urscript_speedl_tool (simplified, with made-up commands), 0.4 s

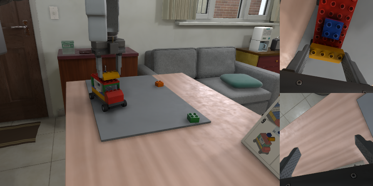R -47 22 302, 0 100 0, 2 0 100, 110. L -107 212 705, 0 100 0, 83 0 56, 62. Base. Camera 1184, 1 38 92, 100 -2 0

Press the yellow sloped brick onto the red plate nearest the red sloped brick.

right: speedl(in_tool([0.000, 0.000, 0.000, 0.00, 0.00, 0.00]), a=5)
right: rq_move(0)
left: speedl(in_tool([0.007, 0.002, 0.021, 0.00, 0.00, 0.02]), a=5)
left: rq_move(136)
set_base([0.000, 0.000, 0.000])
